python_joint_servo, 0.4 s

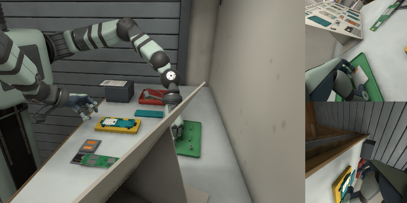R joints 120 5 49 141 1 53 -116, 333 85 44, 74 21 -64, -28 96 -1, 28, tips 13 11 90, 13 67 92, 5 37 62, -8 34 55. L joints 109 25 45 74 17 -27 -83, 608 116 3, 1 0 -100, -48 88 -1, 28, tips 14 -12 91, 13 -68 92, 5 -38 54, -8 -35 48. Torso joints 670. Base. Camera 773 -390 376, -37 83 -41, 91 41 1
right.servo_j([2.088, 0.092, 0.862, 2.458, 0.016, 0.931, -2.028])
right.gripper.move(0.028)
right.move_thumb(0.013, 0.011, 0.090)
right.move_index(0.013, 0.067, 0.092)
right.move_middle(0.005, 0.037, 0.062)
right.move_ring(-0.008, 0.034, 0.055)
left.servo_j([1.894, 0.443, 0.788, 1.291, 0.290, -0.472, -1.451])
left.gripper.move(0.028)
left.move_thumb(0.014, -0.012, 0.091)
left.move_index(0.013, -0.068, 0.092)
left.move_middle(0.005, -0.038, 0.054)
left.move_ring(-0.008, -0.035, 0.048)
torso.move(0.670)
base.move(0.000, 0.000, 0.000)

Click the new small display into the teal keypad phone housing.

right.servo_j([2.089, 0.092, 0.862, 2.458, 0.017, 0.932, -2.027])
right.move_index(0.013, 0.068, 0.092)
right.move_middle(0.005, 0.036, 0.062)
left.servo_j([1.921, 0.447, 0.787, 1.305, 0.301, -0.480, -1.442])
left.gripper.move(0.013)
left.move_thumb(0.014, -0.017, 0.090)
left.move_index(0.014, -0.063, 0.091)
